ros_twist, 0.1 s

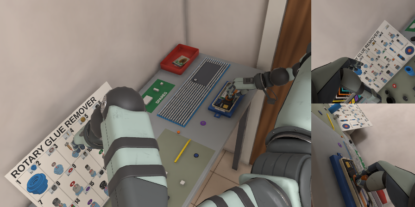R 356 -312 37, 45 5 -89, 81 39 44, 0, tips 13 35 103, 20 45 106, 5 46 105, -9 35 50. L 469 293 330, 0 0 -100, -100 0 0, 81, tips 13 10 103, 18 -89 104, 3 -89 105, -11 -90 102. Base. Camera 90 513 879, 45 -54 -71, -83 -54 -11

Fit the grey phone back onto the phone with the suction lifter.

right_twist: {linear: {x: -0.004, y: -0.003, z: 0.023}, angular: {x: 0.01, y: 0.03, z: 0.00}}
right_gripper: {position: 0.000}
right_thumb: {thumb_x: 0.005, thumb_y: 0.016, thumb_z: -0.004}
right_index: {index_x: 0.000, index_y: 0.000, index_z: 0.000}
right_middle: {middle_x: 0.000, middle_y: 0.000, middle_z: 0.000}
right_ring: {ring_x: 0.000, ring_y: 0.000, ring_z: 0.000}
left_twist: {linear: {x: -0.004, y: -0.002, z: 0.002}, angular: {x: 0.00, y: 0.00, z: 0.00}}
left_gripper: {position: 0.081}
left_thumb: {thumb_x: 0.000, thumb_y: 0.000, thumb_z: 0.000}
left_index: {index_x: 0.000, index_y: 0.000, index_z: 0.000}
left_middle: {middle_x: 0.000, middle_y: 0.000, middle_z: 0.000}
left_ring: {ring_x: 0.000, ring_y: 0.000, ring_z: 0.000}
cmd_vel: {linear: {x: 0.000, y: 0.000}, angular: {z: 0.00}}
